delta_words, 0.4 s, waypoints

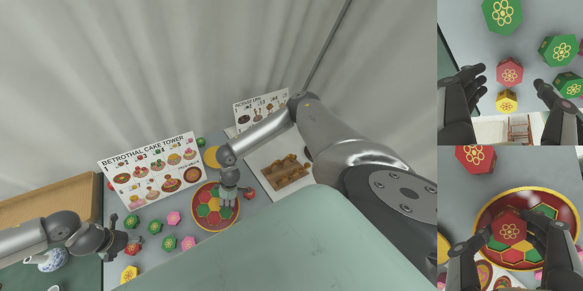R 42 704 236, 1 100 0, -7 0 -100, 51, tips 0 -36 144, 23 27 146, 0 33 147, -23 30 146. L -367 717 44, 0 100 0, 97 0 24, 83, tips 0 52 145, 23 -49 146, 0 -49 146, -23 -49 146. Base. Camera 788, 0 79 61, 100 0 0

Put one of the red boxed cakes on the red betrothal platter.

R right 1 down 1 near 1 tipleft 1 close 15t500504500i500499500m500496500r500498500 L down 6 tipaway 0 close 5t500496499i500504500m500504500r500504500 B500501500
